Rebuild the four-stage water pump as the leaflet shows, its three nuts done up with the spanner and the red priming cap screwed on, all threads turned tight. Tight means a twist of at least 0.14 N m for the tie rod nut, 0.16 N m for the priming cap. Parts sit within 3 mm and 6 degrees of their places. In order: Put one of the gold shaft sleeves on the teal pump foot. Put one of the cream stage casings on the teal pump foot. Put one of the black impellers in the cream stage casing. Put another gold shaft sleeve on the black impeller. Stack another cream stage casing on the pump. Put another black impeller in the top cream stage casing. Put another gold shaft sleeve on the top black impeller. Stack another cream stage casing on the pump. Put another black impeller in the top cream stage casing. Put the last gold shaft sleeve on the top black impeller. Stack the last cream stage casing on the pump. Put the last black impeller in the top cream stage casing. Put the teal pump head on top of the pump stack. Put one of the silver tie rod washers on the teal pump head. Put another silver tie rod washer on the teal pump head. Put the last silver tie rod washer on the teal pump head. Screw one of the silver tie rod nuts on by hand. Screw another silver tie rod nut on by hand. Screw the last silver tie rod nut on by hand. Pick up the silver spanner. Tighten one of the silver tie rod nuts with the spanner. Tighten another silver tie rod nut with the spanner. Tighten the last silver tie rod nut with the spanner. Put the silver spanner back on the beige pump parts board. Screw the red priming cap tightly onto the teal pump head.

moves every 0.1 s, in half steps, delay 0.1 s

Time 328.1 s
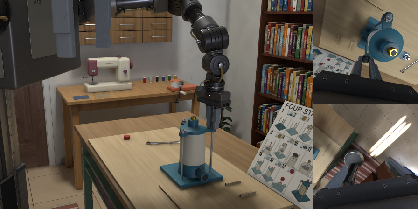C515 R477514369500600500479500402110e414438362 L547596534501600501441500580022e520491574

hold
L498498498
L498482502500496500500
L496468508498492500500
L492470520498484500500
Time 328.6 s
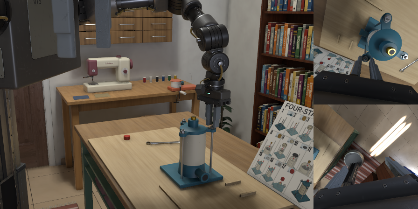C515 R477514369500600500479500402110e414438362 L547593534501600501439500579022e519488576

L484482532500474500500
L481494542500466500500e485500554
L479504546500460500500e485514558
L479510548500460502500
L481514546500460502500
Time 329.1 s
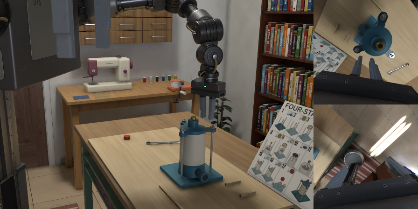C515 R477514370500600500479500402110e414438362 L543591543501600500421500561022e517489586

L479520544500460500500
L479522544500460500500
L479524542500460500500
L481526542500460500500
L481528542500460500500
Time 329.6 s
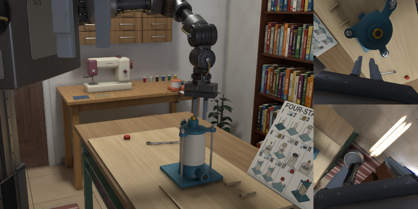C515 R477514369500600500479500402110e414438362 L538595554500600500405500530022e513493597

L481528544500460500500e477526548
L481526542500460500500e475528550
L481526542500460500500
L481524542500460500500
L481526542500460500500
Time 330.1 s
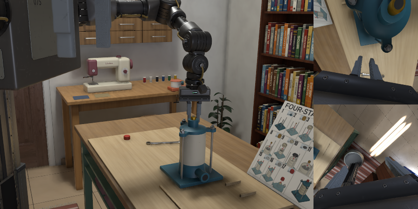C515 R477514370500600500479500402110e414438362 L533602564500600500400500495022e508500607

L479526542500460500500
L481526542500460500500
L481526542500460500500
L481528542500460500500
L481526542500460500500
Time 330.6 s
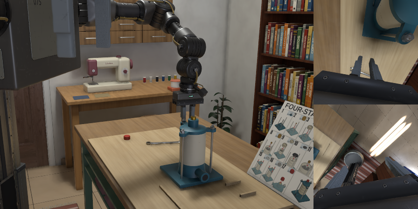C515 R477514370500600500479500402110e414438362 L528608576500600500409500458022e501505618

L481526542500460500500
L481526542500460500500
L481526542500460500500
L481526542500460500500
L479526542500460500500
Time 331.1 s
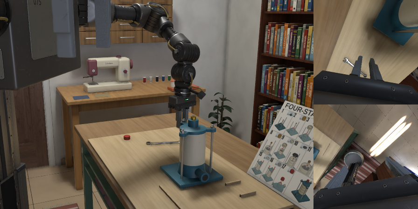C515 R477514370500600500479500402110e414438362 L524614586500600500429500429022e494509625

L479526542500460500500
L481526542500460500500e472502526
L481526542500460500500e474498524
L481526542500460500500
L481526540500462498500
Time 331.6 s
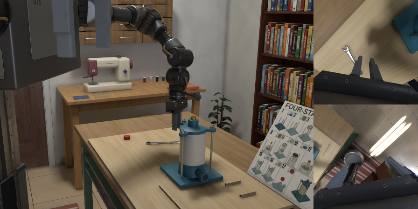C515 R477514370500600500479500402110e414438362 L519620596500600500455500411022e489511629

L481526542500460500500
L481526542500460500500
L481526544500460500500
L481526542500462498500
L481526542500460500500
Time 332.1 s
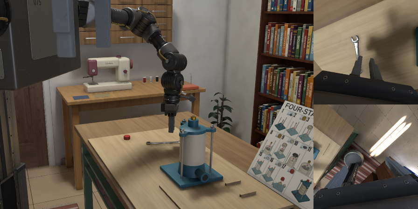C515 R477514370500600500479500402110e414438362 L514626608500600500492500400022e481514635

L484532534500464500500
L488536528500470500500
L492536518500480500500
L498530506500488500500
L500518500
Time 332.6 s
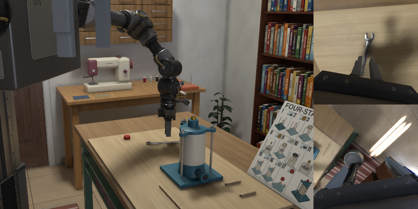C515 R477514370500600500479500402110e414438362 L511633614500600500514500401022e479517636

L500508500
hold
hold
hold
L498520498
L498536498
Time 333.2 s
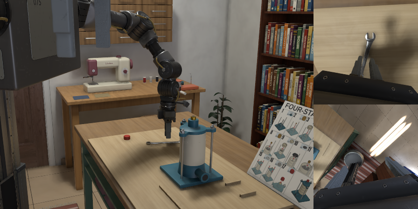C515 R477514370500600500479500402110e414438362 L511636613500600500515500401022e480519635

L498540498
L500532500
L500520500
L500512500
hold
